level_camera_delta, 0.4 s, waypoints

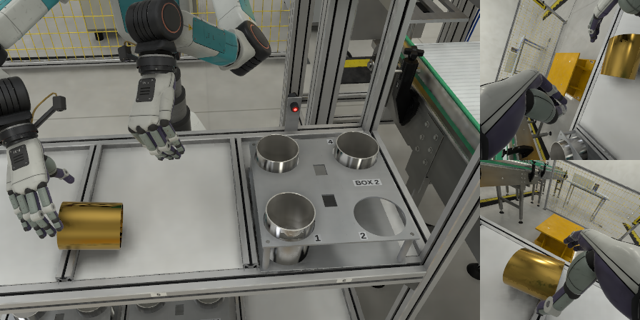R -330 606 520, 34 94 -3, 15 -9 -98, 93, tips 15 -21 116, 21 115 112, 4 116 116, -13 116 113, -28 111 91. L -129 494 547, 31 95 -8, 35 -4 94, 0, tips 14 -45 121, 22 -55 121, 4 -52 123, -13 -53 120, -28 -55 107. Camera 733, 1 68 73, 100 -1 0

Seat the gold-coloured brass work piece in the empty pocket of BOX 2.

R506532499500500500500t500518506i500492503m500494502r500498502l500498501 L500500500500500500593t498562497i499444493m500442497r500440496l498449488
